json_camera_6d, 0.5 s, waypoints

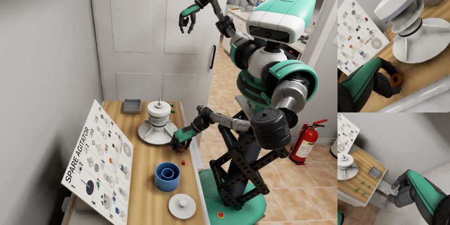R 93 -440 1181, -6 83 56, -99 -1 -10, 7, tips 15 31 124, 15 62 125, 6 44 75, -10 40 66, -21 39 59. L 55 166 1048, -7 84 54, 99 1 11, 32, tips 15 -20 124, 24 -67 125, 6 -66 125, -10 -43 56, -22 -41 51. Base. Camera 751, 6 -83 -56
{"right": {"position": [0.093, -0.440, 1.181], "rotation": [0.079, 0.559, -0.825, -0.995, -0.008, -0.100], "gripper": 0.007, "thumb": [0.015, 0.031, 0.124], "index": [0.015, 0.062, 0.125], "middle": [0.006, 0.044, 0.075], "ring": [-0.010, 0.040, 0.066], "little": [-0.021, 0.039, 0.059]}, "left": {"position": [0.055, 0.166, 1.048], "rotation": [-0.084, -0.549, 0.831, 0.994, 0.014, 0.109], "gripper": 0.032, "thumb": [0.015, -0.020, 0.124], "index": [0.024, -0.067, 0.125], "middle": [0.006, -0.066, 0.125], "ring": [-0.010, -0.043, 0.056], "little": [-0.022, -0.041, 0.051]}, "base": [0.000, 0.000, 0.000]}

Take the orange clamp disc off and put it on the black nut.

{"right": {"position": [0.092, -0.440, 1.181], "rotation": [0.079, 0.560, -0.825, -0.995, -0.008, -0.100], "gripper": 0.008, "thumb": [0.015, 0.031, 0.124], "index": [0.015, 0.063, 0.125], "middle": [0.006, 0.043, 0.075], "ring": [-0.010, 0.040, 0.066], "little": [-0.021, 0.039, 0.059]}, "left": {"position": [0.055, 0.162, 1.045], "rotation": [-0.085, -0.549, 0.832, 0.994, 0.012, 0.109], "gripper": 0.038, "thumb": [0.014, -0.016, 0.125], "index": [0.024, -0.071, 0.125], "middle": [0.006, -0.069, 0.125], "ring": [-0.010, -0.043, 0.056], "little": [-0.021, -0.041, 0.051]}, "base": [0.000, 0.000, 0.000]}
